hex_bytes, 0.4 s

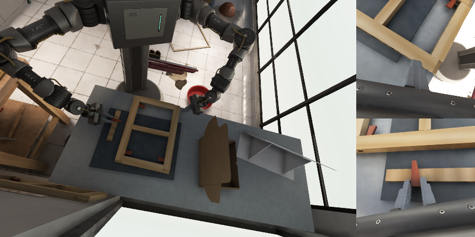R -194 924 361, 65 76 5, 7 0 -100, 20. L 228 868 431, -56 82 -11, -20 0 98, 0. Base. Camera 1803, 20 90 39, 98 -21 0

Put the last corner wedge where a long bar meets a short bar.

811800802800800800FF5800800800800800800FFF800800800
